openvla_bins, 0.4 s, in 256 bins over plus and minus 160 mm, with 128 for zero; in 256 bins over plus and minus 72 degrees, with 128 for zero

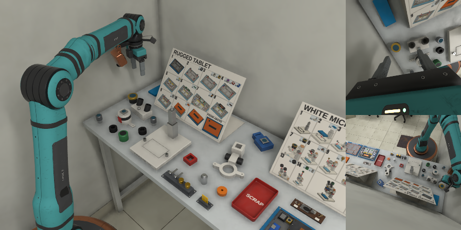R -164 -216 1459, 3 79 62, 56 50 -66, 72. Base. Camera 934, -3 -78 -62

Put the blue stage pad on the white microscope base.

133 131 152 127 119 120 167 128 128 128
